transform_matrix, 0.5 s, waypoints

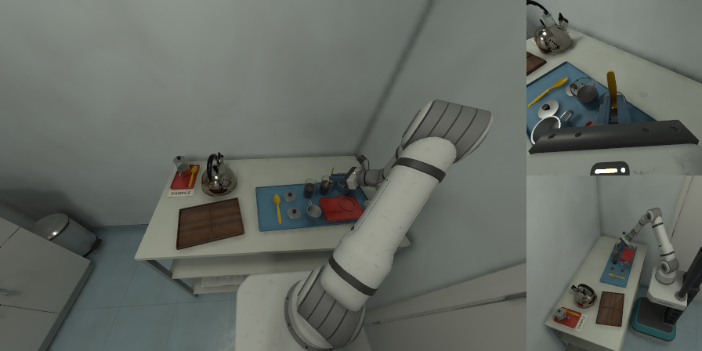R 554 -216 966, 59 58 -56, 70 -71 0, 10. Base. Camera 4 145 1571, 69 -4 -72, -6 -100 0
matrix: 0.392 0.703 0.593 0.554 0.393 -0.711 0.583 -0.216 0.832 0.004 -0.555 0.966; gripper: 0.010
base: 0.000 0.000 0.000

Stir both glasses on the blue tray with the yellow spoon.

matrix: 0.392 0.702 0.594 0.542 0.393 -0.712 0.582 -0.214 0.832 0.005 -0.555 0.965; gripper: 0.006
